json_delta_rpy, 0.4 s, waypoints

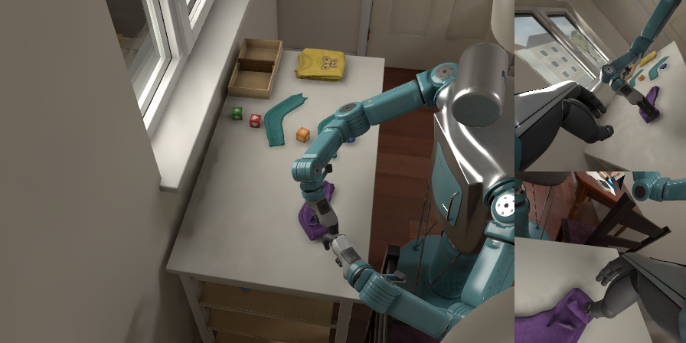R 524 30 59, 6 -12 -99, -39 91 -14, 46, tips 15 16 124, 21 77 125, 4 78 125. L 540 222 232, 17 -47 -87, -30 81 -50, 27, tips 15 -26 124, 21 -67 125, 4 -68 125. Base. Camera 758 910 1423, -3 -64 -77, -99 12 -6

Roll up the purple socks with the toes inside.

{"right": {"position": {"x": 3.8, "y": -7.1, "z": -43.6}, "rotation": {"roll": 0.0, "pitch": 0.1, "yaw": -3.5}, "grip": 0.35, "thumb": {"thumb_x": 0.1, "thumb_y": 6.0, "thumb_z": 0.0}, "index": {"index_x": 0.0, "index_y": -8.0, "index_z": 0.0}, "middle": {"middle_x": 0.0, "middle_y": -7.9, "middle_z": 0.0}}, "left": {"position": {"x": 0.2, "y": 0.0, "z": 0.0}, "thumb": {"thumb_x": 0.0, "thumb_y": -0.5, "thumb_z": -0.3}, "index": {"index_x": 0.0, "index_y": 0.1, "index_z": 0.0}, "middle": {"middle_x": 0.4, "middle_y": 0.6, "middle_z": -0.4}}, "base": {"forward": 0.1, "left": -0.1, "turn_left": 0.0}}
